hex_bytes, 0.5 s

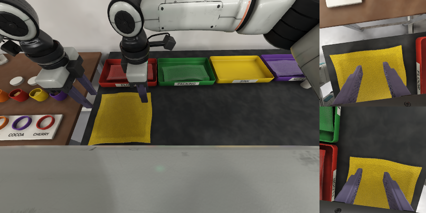R -59 352 264, 0 100 3, 3 3 -100, 50. L -261 349 237, 0 100 0, -4 0 100, 50. Base. Head 0 60. Camera 466, 0 87 50, 100 0 0

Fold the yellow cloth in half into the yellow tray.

77E9AEA527B18027E79B57FB724A658008008009CD800800800800800
